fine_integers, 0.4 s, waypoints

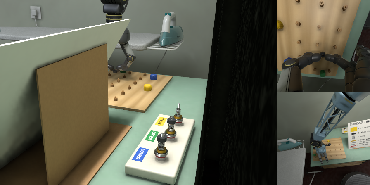R 526 387 809, 0 -1 -100, -100 1 0, 9, tips 0 -20 159, 30 106 171, 0 12 161, -30 106 171. Camera 843 -566 1077, -21 92 -34, 97 23 2
52612,38727,80893,22133,-22256,106,889,0,-1997,15866,3034,10602,17061,0,1222,16053,-3034,10556,17050

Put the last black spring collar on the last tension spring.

57345,35492,83550,21173,-23187,140,0,0,-1757,15726,3034,10498,17134,0,771,15817,-3034,10491,17057
